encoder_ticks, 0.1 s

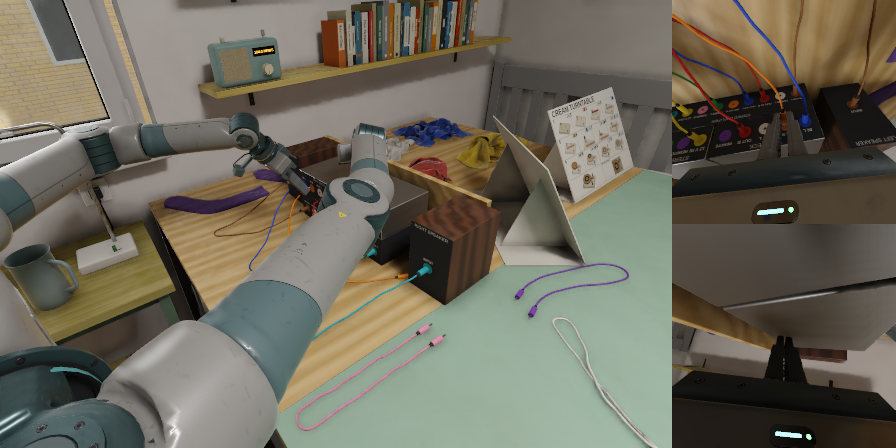R joints 83 -7 -70 25 83 -36 -18, 965 123 175, 64 55 -54, -65 76 -1, 3. L joints 89 39 -90 85 68 -60 32, 824 223 126, 56 -15 -82, 32 94 5, 10. Torso joints 666. Base. Camera 98 -420 595, 69 50 -53, 56 -83 -7
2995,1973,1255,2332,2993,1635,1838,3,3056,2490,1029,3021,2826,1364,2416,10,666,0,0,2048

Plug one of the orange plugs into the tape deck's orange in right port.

2994,1953,1264,2286,3008,1624,1802,7,3055,2487,1030,3009,2828,1366,2411,0,665,0,0,2048
